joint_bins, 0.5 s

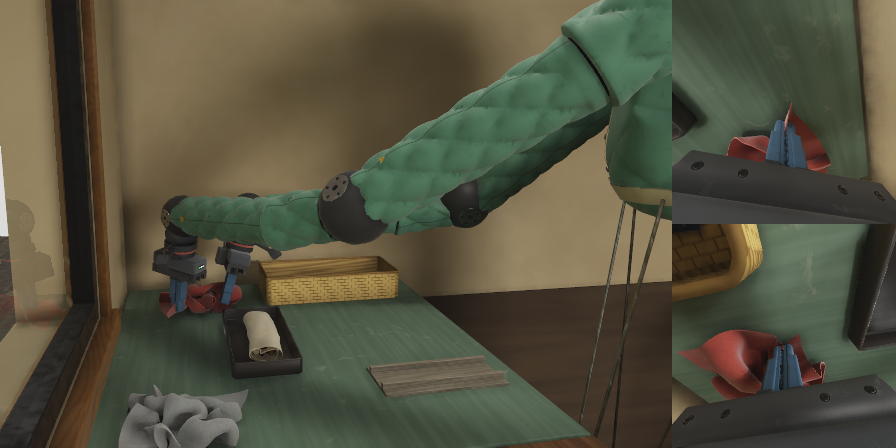R joints 46 2 -40 55 31 -76 -10, 975 31 28, 21 17 -96, -64 76 -1, 2. L joints 54 9 -45 43 39 -75 -68, 1035 128 30, 16 -6 -99, 99 2 16, 2. Torso joints 824. Base. Camera 141 1219 467, 41 -89 -18, -91 -42 1

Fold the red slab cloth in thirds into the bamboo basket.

123 135 132 161 128 114 138 8 125 139 131 159 130 115 131 8 128 128 128 128
